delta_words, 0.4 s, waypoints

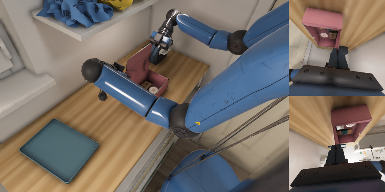R 60 532 736, -46 67 -59, 81 5 -58, 6. L -45 531 591, 40 67 62, -81 -5 58, 6. Base. Camera 674, 4 73 68, 100 -6 0

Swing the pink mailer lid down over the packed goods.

R right 25 down 11 near 19 tipaway 14 tipleft 20 close 3 L right 27 down 11 near 18 tipaway 14 tipleft 20 close 3 B500500500
